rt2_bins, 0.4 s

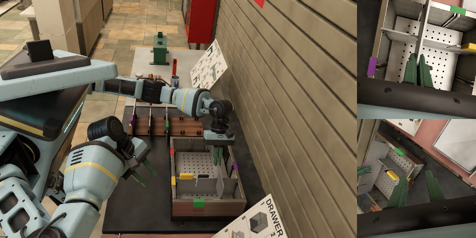R 427 -167 292, 53 5 -84, -53 -76 -38, 33. L 664 36 176, 5 -47 -88, -99 -10 0, 3. Base. Camera 505 -709 938, -1 79 -61, 100 6 7

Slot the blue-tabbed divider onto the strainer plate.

0 128 128 128 128 128 128 179 128 128 108 128 128 128 255 128 128 128
